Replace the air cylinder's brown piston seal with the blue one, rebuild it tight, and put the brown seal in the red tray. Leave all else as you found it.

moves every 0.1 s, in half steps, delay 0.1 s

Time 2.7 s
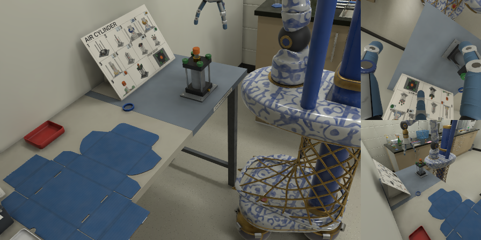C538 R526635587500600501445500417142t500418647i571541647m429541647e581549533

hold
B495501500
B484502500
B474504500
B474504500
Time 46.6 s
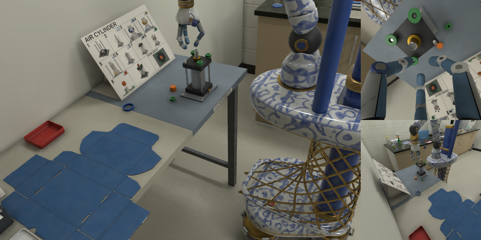C538 R499644550499600500402499519034t500475646i522513647m478512647e572553529

R511552512
R503530502
R502510501500500500500
hold
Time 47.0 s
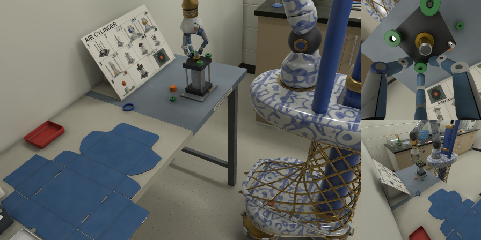C538 R500651551500600500402500517034t500475646i522513647m478512647e571554531

hold
Rt500502500i497499500m503499500
Rt500504500i496497500m505497500
Rt500504500i496497500
Rt500504500i495497500m505497500
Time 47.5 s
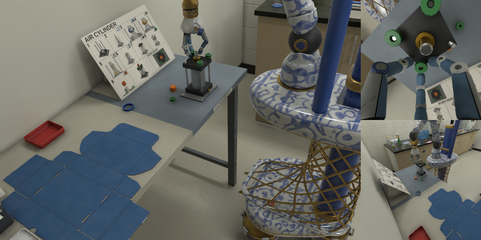C538 R500651551500600500402500517028t500478646i519511647m481511647e571554531

Rt500504500i495498500m505497500
Rt500504500i495498500m505497500
Rt500500501i499499499m501499499
Rt500503499i495497497m505497497
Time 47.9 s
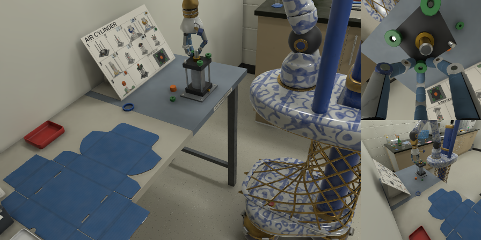C538 R500651551500600500402500517021t500481647i516509648m485509648e571554531

Rt500506497i490494495m509495495
Rt500509496i488493494m512494494
R500498500t500508496
R500488500
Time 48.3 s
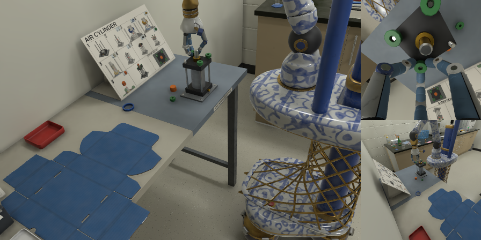C538 R500651551500600500402500517019t500482646i516508646m486508646e571554531

R502476501
R505466510i489495495
R508466521
R515494543
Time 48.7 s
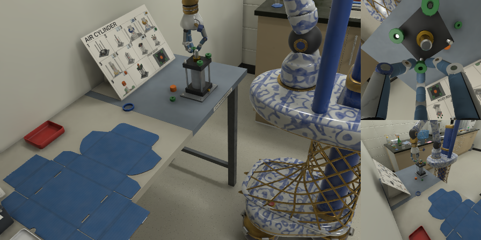C538 R501646553500600500402500517019t500482646i516509646m486509646e573553530

R521528561t500506497i490495495m509494495
R522562566t500504498i492496496m507495496
R521584561t500505498m508495496
R518594550t500507498i491495496m509495496
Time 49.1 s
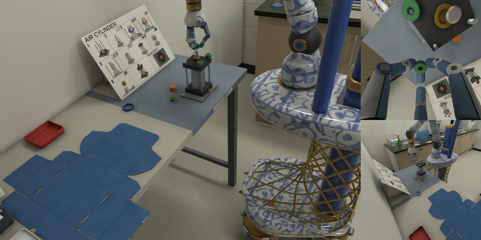C538 R505654565500600500402500517019t500481646i515509646m485508646e570556536

R515600543t500508497i490495495m510495495
R513602532i489495495m511494494
R509600520t500508496
R505584510
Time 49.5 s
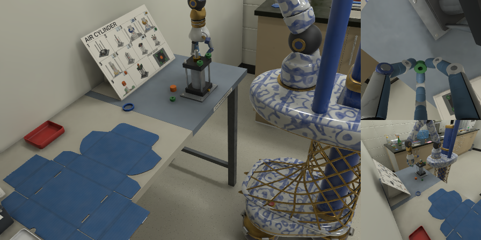C538 R508676574500600500402500517019t500482646i515509646m485508646e562563545

R502562504m511494495
R503540499
R501526498
R498512499t500506497i491495496m510495495
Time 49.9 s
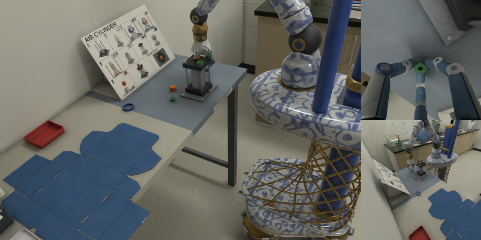C538 R508688575500600500402500517019t500482646i515509646m485508647e557567548

Rt500504498i493496497m508496496
hold
Rt500505498
Rt500504499i494497498m506497498
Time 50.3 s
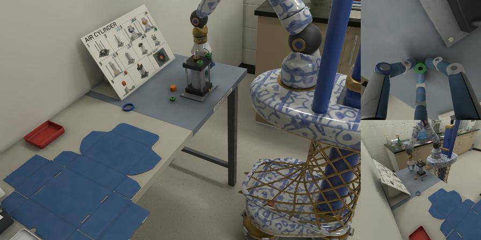C538 R508689575500600500402500517020t500481646i516509646m485508646e557567548

Rt500501499i498499499m502499499
Rt500499500i500501500m499500500
Rt500499500i501501500m499501500
Rt500498500i502501500m499501500
Rt500498500m498501500
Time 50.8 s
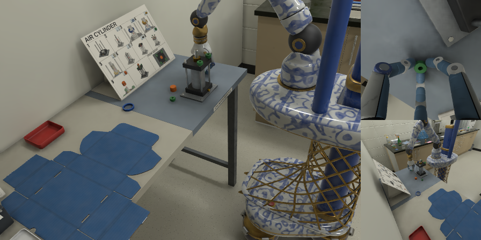C538 R508689575500600500402500517023t500480646i517510647m484509647e557567548

Rt500495500i505503500m495503500
Rt500497500
Rt500497501
hold
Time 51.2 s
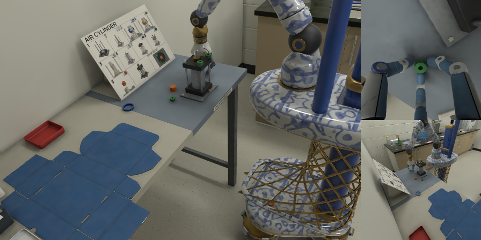C538 R508689575500600500402500517031t500476646i521512647m480511647e557567548

R500496500m499501500
R500478500
R500454500
R501426498
